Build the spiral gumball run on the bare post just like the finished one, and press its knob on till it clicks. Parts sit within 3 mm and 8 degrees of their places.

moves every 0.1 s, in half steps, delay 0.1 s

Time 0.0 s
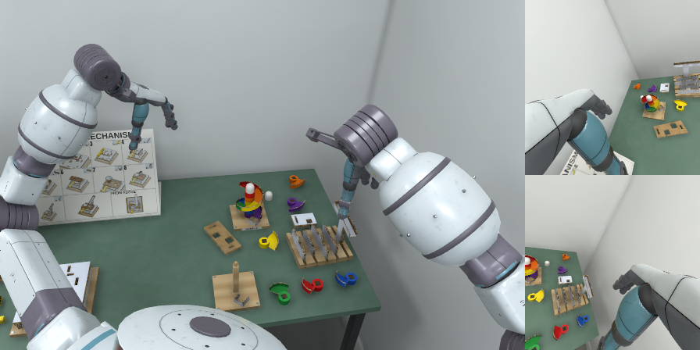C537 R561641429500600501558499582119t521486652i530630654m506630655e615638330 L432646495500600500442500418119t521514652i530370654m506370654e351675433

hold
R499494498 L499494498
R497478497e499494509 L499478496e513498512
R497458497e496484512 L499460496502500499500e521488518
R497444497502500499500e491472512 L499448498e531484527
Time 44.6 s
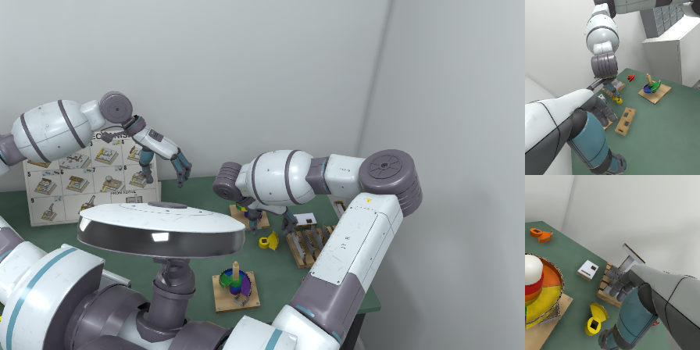C537 R517722482505600500599495512073t521511653i533604654m509605655e575627421 L437684492500600500400500505071t521488654i534396655m509396654e316656442

R496536513
R496552517
R496552515t500502500i500498500m500498500e486526520
R497546508t500505500i500495500m500495500
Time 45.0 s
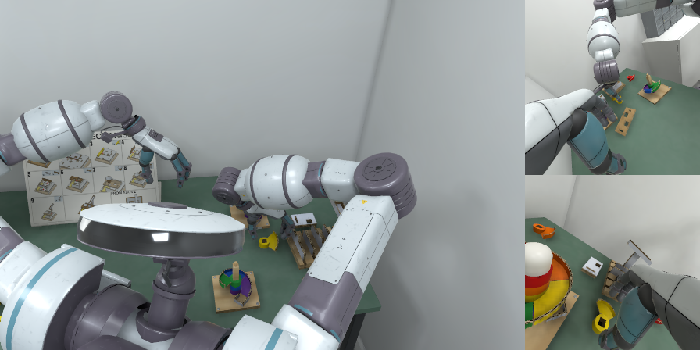C537 R516730484505600500599495512073t521511653i533604654m509605655e573630423 L437685493500600500400500505071t521488654i534396655m509396654e316656442

R498534502t500509500i500491500m500491500
R500520500t500511500i500490500m500489500
Rt499500500i501500500m500499500
R500502500t500503500i501500500m500499499
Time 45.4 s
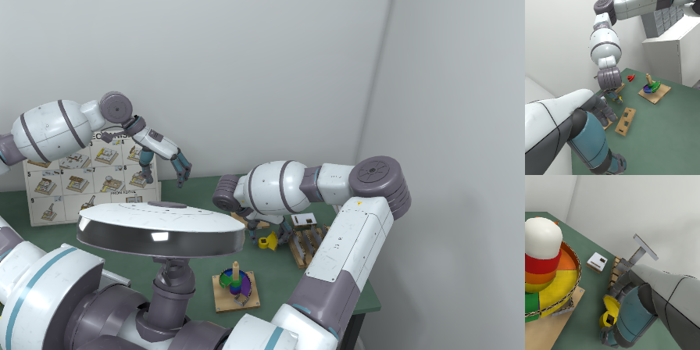C537 R516735485505600500599495512058t521518653i533596655m509597655e572634426 L437684492500600500400500505071t521488654i534396655m509396654e316656442

Rt501508499i500498500m500498499
Rt501511499i499495500m500495499
hold
R500498500t501512499i499493499m500492499
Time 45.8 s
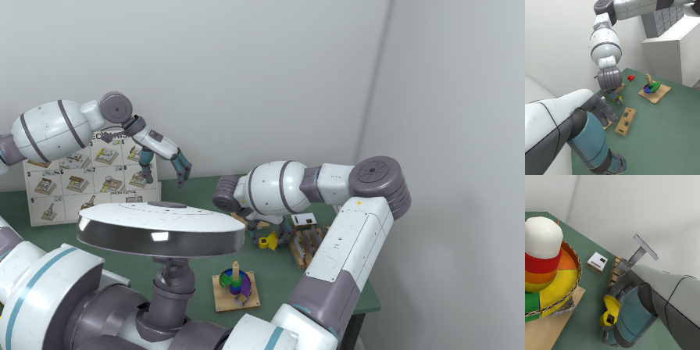C537 R516736485505600501599495512057t522519653i534596655m509597654e572634426 L437684492500600500400500505071t521488654i534396655m509396654e316656442

R500486500
R500468500
R500448500
R500438500
R500456500
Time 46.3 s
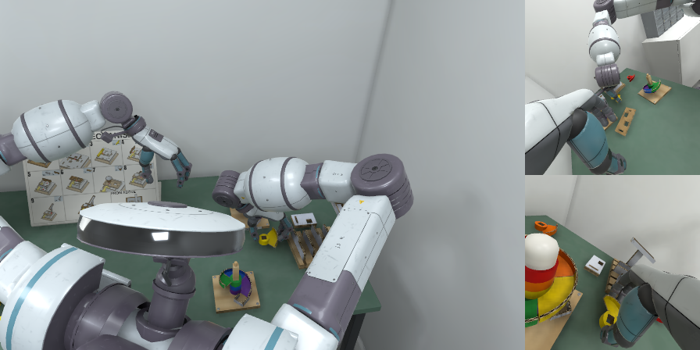C537 R516730485505600501599495512056t522519653i533595654m509596655e572631424 L437685493500600500400500505071t521488654i534396655m509396654e316656442

R500482500
hold
hold
hold
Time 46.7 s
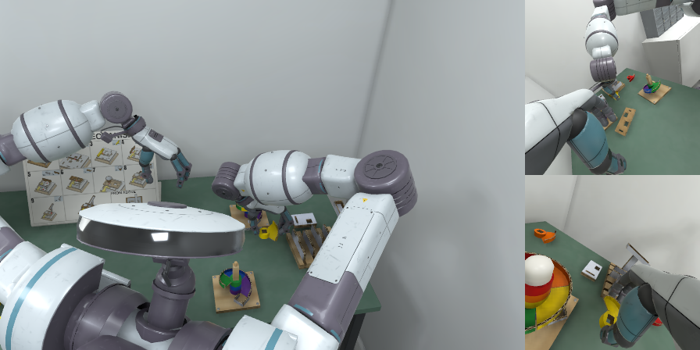C537 R516724485505600501599495512056t522519653i533595654m509596655e573628423 L437684492500600500400500505071t521488654i534396655m509396654e316656442

R494482487500510500500
R486462471500522500500
R476436453500540500500e471444494
R470420439500554498500e456420489
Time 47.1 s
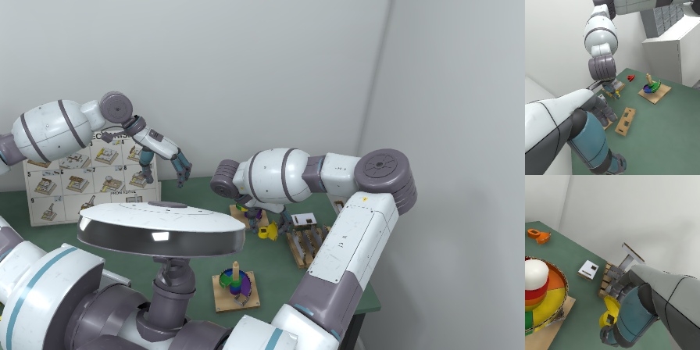C537 R515721483505600500600495505056t522519653i533595654m509596655e572627422 L437684493500600500400500505071t521488654i534396655m509396654e316656442

R462408426500566498500e458420485
R459416414498572498500e476446485
R456436405496580500500t500513499i500495500e484464488
R455456399496586500500e501488492
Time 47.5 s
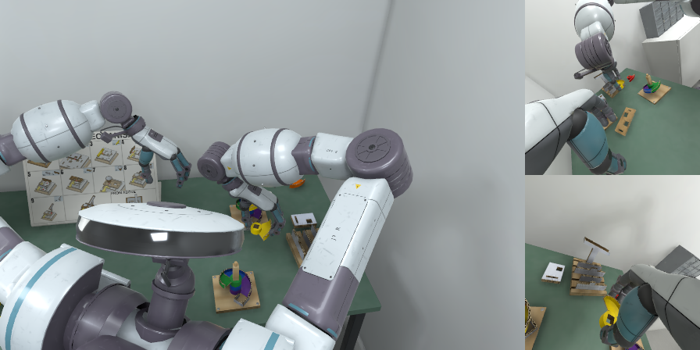C537 R508705468505600500593495464056t522519653i533595654m509596655e565613420 L436684492500600500400500505071t521488654i534396655m509396654e316656442

R453478395496592500500e511496491
R453494395496592500500e518494484
R456502403496584500500e521488477
R461502414496572500500e536506479
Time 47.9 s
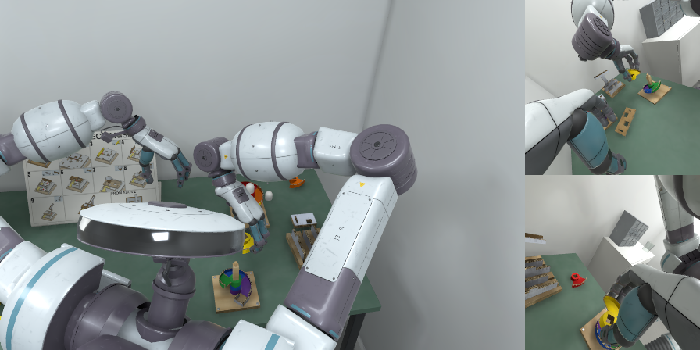C537 R498699448503600497555496417056t521519654i534595655m509596655e567610417 L437685493500600500400500505071t521488654i534396655m509396654e316656442

R470502437496554502500e547532488
R481504458496536502500e546546496
R491504479496520502500e530536500
hold
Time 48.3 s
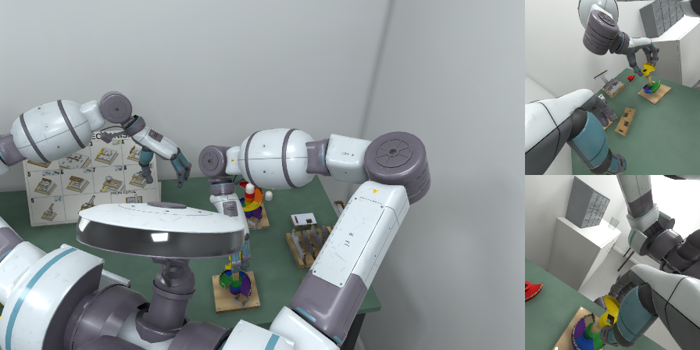C537 R492700434502600496519496402056t521520654i534595655m509596655e574613414 L437684492500600500400500505071t521488654i534396655m509396654e316656442

R500500498
hold
hold
R506510499
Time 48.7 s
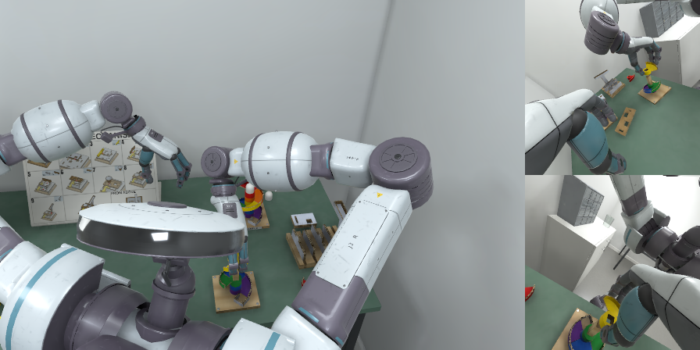C537 R491700433501600495516495401056t521520654i534595655m509596655e575615414 L436684492500600500400500505071t521488654i534396655m509396654e316656442

R508520499502498502500
R508528499
R504530500
R500530500502500500500
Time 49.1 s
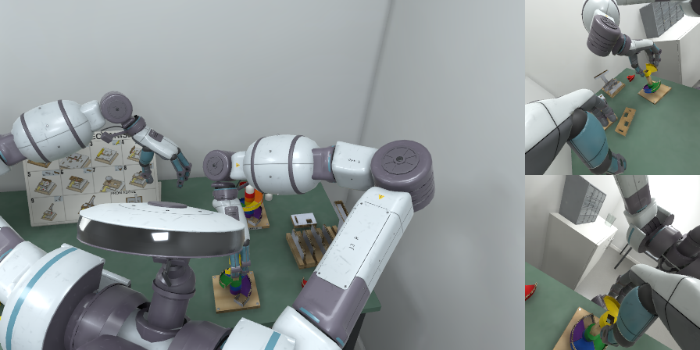C537 R493703433500600496517496401056t521520654i534595655m509596655e577617414 L437684492500600500400500505071t521488654i534396655m509396654e316656442

R498530500
R500542500500498500500
R500556500500496500500e492526519
R500558500500496500500
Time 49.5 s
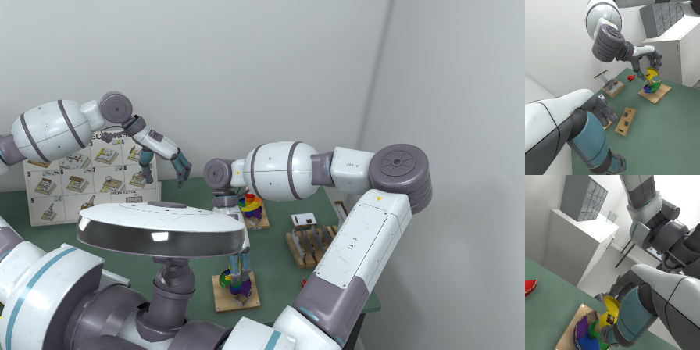C537 R493710433500600496517496402056t521519654i534595655m509596655e577621416 L436684492500600500400500505071t521488654i534396655m509396654e316656442

R500544500
R500522498500508500500
R498508498500514500500t500509499i500496499m499495499
R498500498500512500500t500503500i500499500m500498500
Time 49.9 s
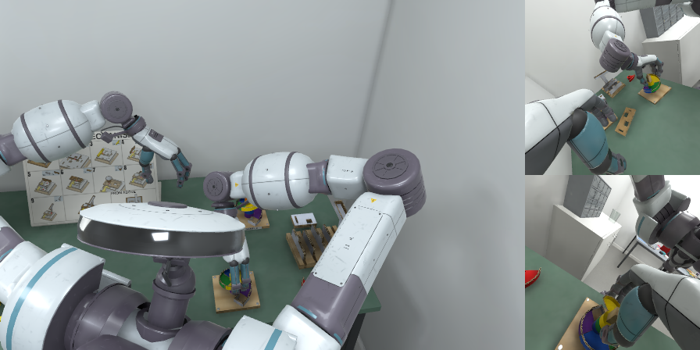C537 R493719433500600496517496402056t521519654i534595655m509596655e576625419 L437685493500600500400500505071t521488654i534396655m509396654e316656442

R500500498500506500500t500499500i500501500m500501500
hold
Ri500501500m500501500
Rt500500499i500502500m500501500
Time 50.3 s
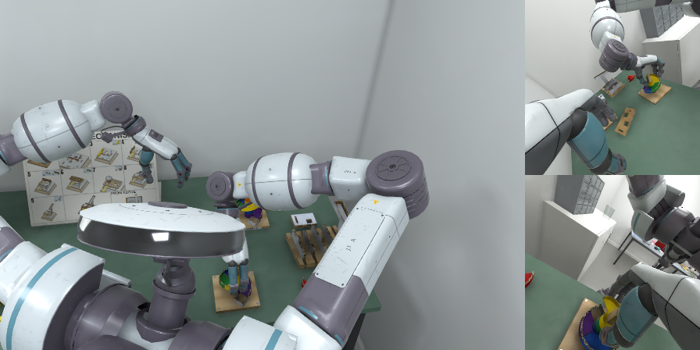C537 R493719433500600496511496401059t521517654i534596655m509597655e577625418 L437684492500600500400500505071t521488654i534396655m509396654e316656442

Rt500498500i500503500m500503500
Rt500494500i500507500m500506500
Rt500493500i500507500m500506500
Rt500496500
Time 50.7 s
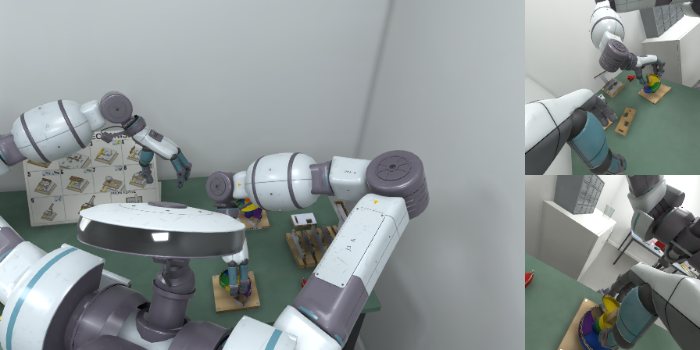C537 R493719433500600496511496401068t521513654i534601655m509601655e577625418 L437684492500600500400500505071t521488654i534396655m509396654e316656442

Rt500499500
R500494500t500501500 L504502503t500497500i500502500m500502500
R500474500i499500500 L522504515500496500500t500494500i500506500m500506500
R500448502 L544506533500492500500t500490500i500509500m500509500
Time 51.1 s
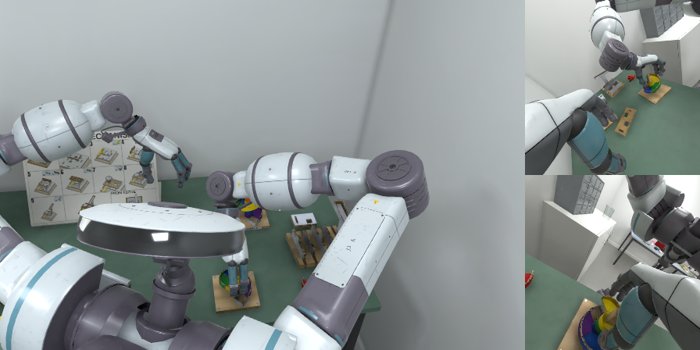C537 R492718433500600496511496401073t521511653i534605655m509604655e577625418 L437685493500600500400500505069t521487654i534397655m509397655e316656443

R502418502e501452474 L569510554500486500500t500489500i500510500m500511500
R510400503500498500500e504444465 L587512568500482500500t500500499i500501500m500501500
R531406506500490500500e517454460 L596514573502480500500t500497499i499503499m500502499
R558428511500482500500e531474458 L600514574502480500500t500500499i500503500m500502500
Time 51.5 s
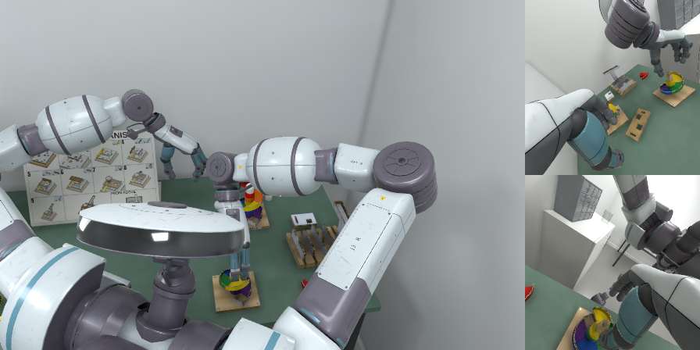C537 R494701433500600496512496401073t521511653i533605655m509604655e578617413 L452687504500600499400500495053t521479653i534405655m509406655e326653453

R586454513500474500500e541492457 L600516576502482500500t500496500i500505500m500505500
R603472517500468500500e549504456 L600516576502482500500t500497500i500504500e586474562
R609480519500464500500e551510455 L600516576502480500500t500501501i500501500m500500501e590474555
R609482519502464500500e551512453 L600512576504480500500t500497500i500502500m500502500e595478553
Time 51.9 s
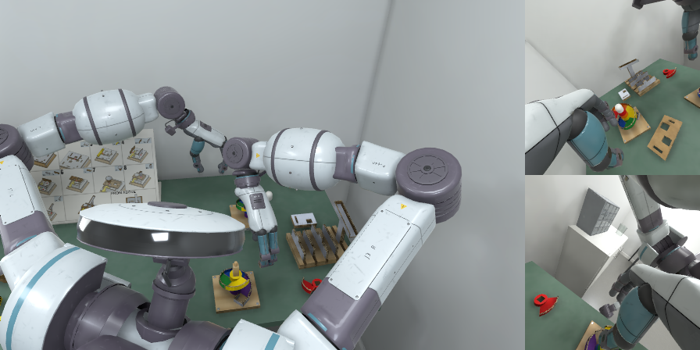C537 R511692436500600497531497405073t521511653i533605655m509604655e586614404 L471690519499600499402499482045t521475653i534410655m509410654e342647466

R609482519502464500500e550514451 L600514576504480500500t500499500i500501500m500501500e597484548
R609482519502464498500e546508448 L600514576504480500500m500502499e599486546
R611484518502464498500e535484439 L600514576502480500500t500499500i500499500m500499500e602486544
R611484518502466498500e524460431 L598516576502480500500m500499500e606490539
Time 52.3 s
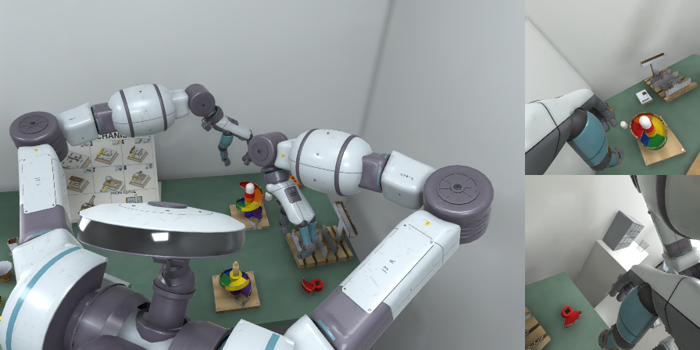C537 R533688440500600498553498415072t521511653i533605655m509604655e596617394 L492692534499600499405499469043t521475653i534411655m509411654e362643477

R609482519502466500500e519454427 L598516576504480498500e609492535
R609482517502464500500e521466429 L598518574504480500500e611498530
R611482516502464498500e525480430 L596524573504480500500m500501500e612502526
R613482518502464498500e530494432 L594536571502482500500e612510522
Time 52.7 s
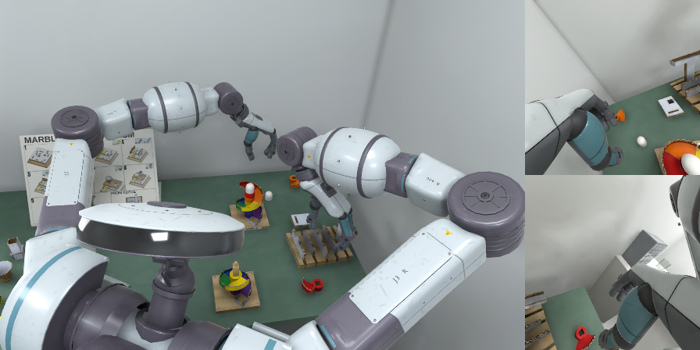C537 R555685443500600498572499431072t521511653i533605655m509604655e601610380 L511696549499600499410499456043t521474653i534410655m509410654e385642484

R611484520502464500500e534508433 L587548568502482500500e609520517
R609484521504464500500e538518433 L581556564504484500500e604526513
R609484519504464500500e538524435 L574566557504484500500e596534510
R609482517502466500500e534524437 L567568552504486500500e593540504
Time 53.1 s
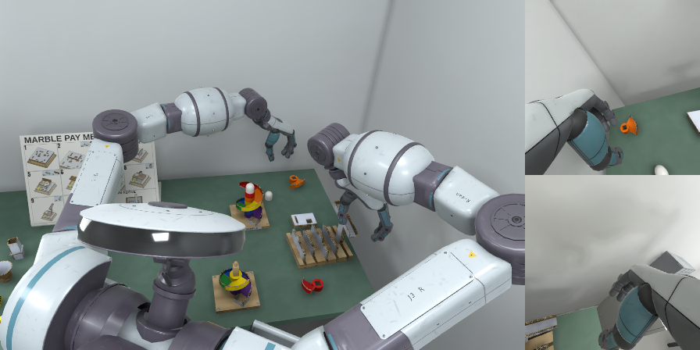C537 R577681447499600499587500450072t521511653i533605655m509604655e608611366 L529706562499600499416499446043t521474653i534410655m509411654e408646488

R601484516502468498500 L560572547502488500500e587546499
R587488515502472498500e530536454 L549568540502490500500e576542496
R566492512502478498500e528542468 L536554532502492500500e558532495
R545496508502486500500e521534477 L523534521504494500500
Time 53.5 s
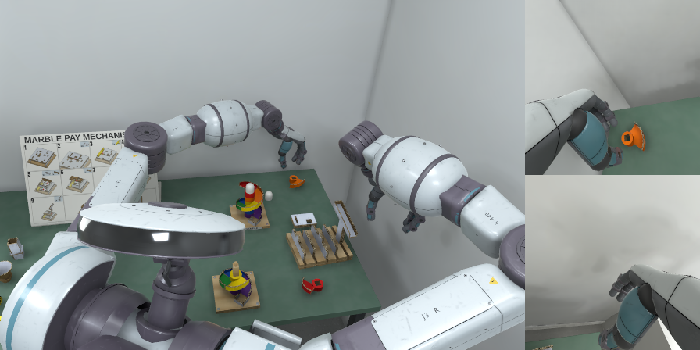C537 R596677450499600499595500470072t521511653i533605655m509604655e614616355 L540719570499600499420499440043t521474653i534410655m509411654e426655489

R521496503 L509516511
hold
R498500500
L498500500
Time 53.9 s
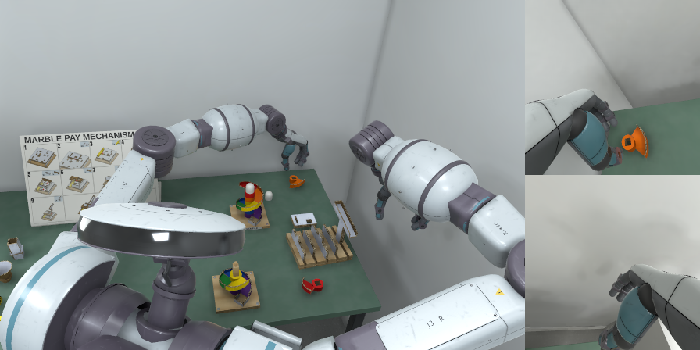C537 R600677451499600500596500474072t521511653i533605655m509604655e617620353 L542722572499600500421500438043t521474653i534410655m509411654e432657488

hold
hold
L505518493
L508536487
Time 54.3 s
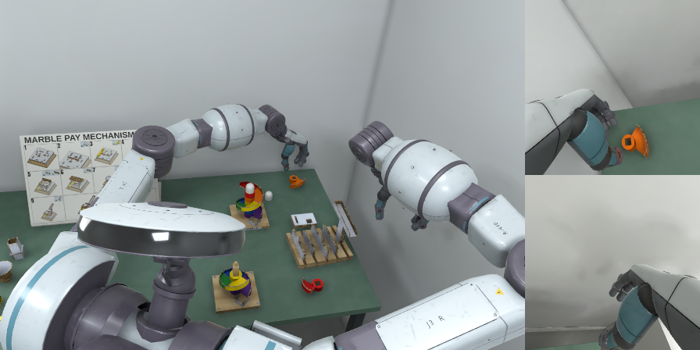C537 R600677451500600500596500473072t521511653i533605655m509604655e617621353 L543723572500600500421500438043t521474653i534410655m509411654e431657488

L508554485500502500500
L506556487t500499500i500502500m500502500
L505550491t500495500i500505500m500505500
L503536496t500492500i500509500m500508500
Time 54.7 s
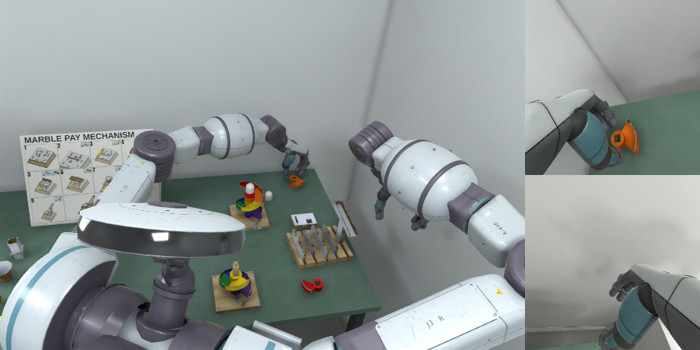C537 R600677451500600500596500473072t521511653i533605655m509604655e617621353 L544733570500600500421500439041t522473653i534411655m509412654e431662489

L502520498t500490500i500510500m500510500
Lt500490500m500505500
L500500500t500501500i500501500m500501500
Lt500497499i499502499m500502499
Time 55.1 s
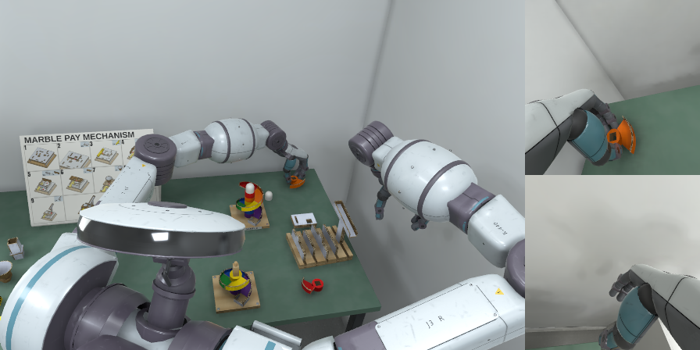C537 R600677451500600500596500473072t521511653i533605655m509604655e617620353 L544736569500600500421500439027t521467654i534419655m509419655e431664489

Lt501493498i499504499m500504498
Lt501489497i499505498m500505498
L500498500e502492500
L500484500t501488497i499506498m500506498e500486500
L500466500e498480500
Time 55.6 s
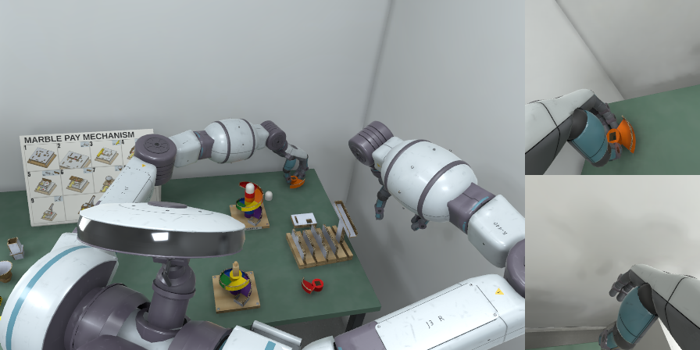C537 R600677451500600500596500473072t521511653i533605655m509604655e617620353 L544737569500600500421500439026t522466653i534420654m509420654e431664489

L500448500e496474499
L500440500m499506498e500470500
L500456500e498478498
L500484500
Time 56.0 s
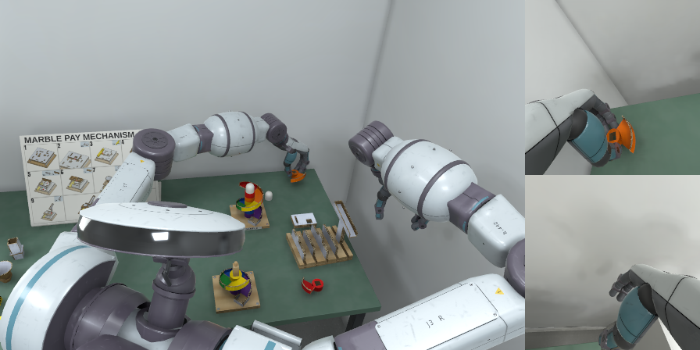C537 R600677451500600500596500473072t521511653i533605655m509604655e617620353 L544727569500600500421500439025t522466653i533420654m509420654e431659488

L500500500
hold
hold
L496482486500496500500
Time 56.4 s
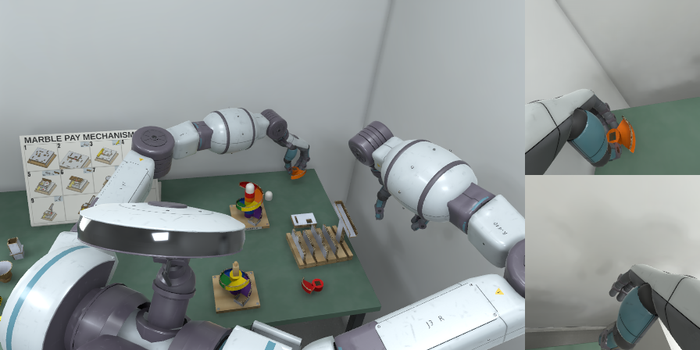C537 R600677451500600500596500473072t521511653i533605655m509604655e617621353 L544725569500600500421500439025t522466653i533420654m509420654e431658488

L490462469500492500500
L479432448500486500500e443428497
Re500500500 L471418433498480500500e436410492
L471408417498476500500e440400485
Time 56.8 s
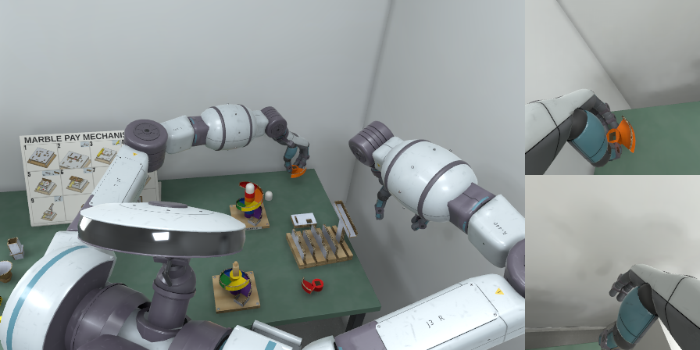C537 R600677451500600500596500473072t521511653i533605655m509604655e617621353 L542719564500600500424500435025t522466653i533420654m509420654e424651488

L474418405498474500500e443402479
L476436392498472500500e451410476
L477454382498468502500e460418473
L478478370498466502500e467450482
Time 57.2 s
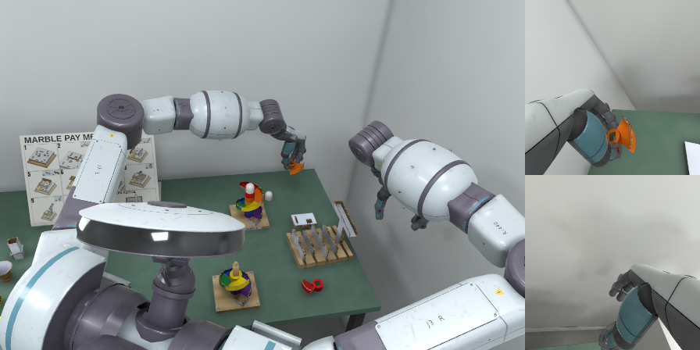C537 R600677451500600500596500473072t521511653i533605655m509604655e617620353 L537702545501600500437501422025t522466653i533420654m509420654e412631485

L481490365498466502500e476472489
R500500500 L481502363498464502500e489484493
L481504365498464502500e500496498
L475502366498464502500e507488495
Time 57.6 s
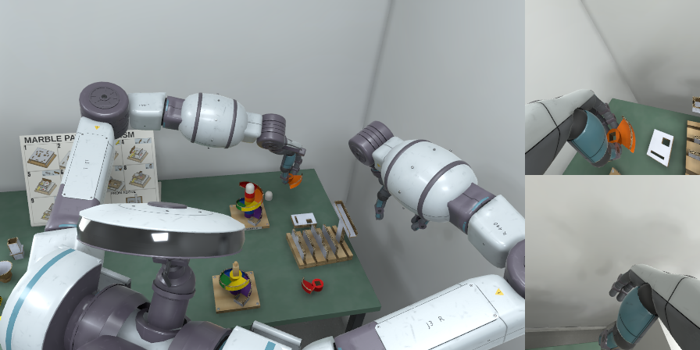C537 R600677451500600500596500473072t521511653i533605655m509604655e617621353 L532699519501600501458501409025t522466653i533420654m509420654e406623482

L469504367496464502500e512500500
L461502366497464504500e516502502
L453504369497464504500t500489498e522498499
L448502374499462504500e525476491
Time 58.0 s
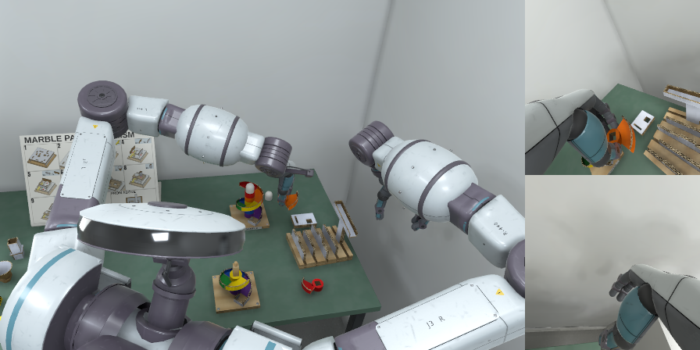C537 R600677451500600500596500473072t521511653i533605655m509604655e617620353 L526700492501600500482501402025t522466653i533420654m509420654e407623481

L442504376499462504500e527470489
L436502377499464504500e529470486
L430502380497464504500e527476489
L427502382496464502500e529476486
